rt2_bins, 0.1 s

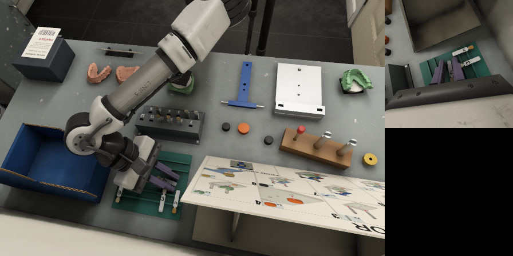R 878 -210 21, 25 60 -76, 93 -37 1, 18. Base. Camera 1018 -112 609, -42 -7 -90, 2 100 -9

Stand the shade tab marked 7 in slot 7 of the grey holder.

0 128 128 128 128 128 128 202 128 128 128
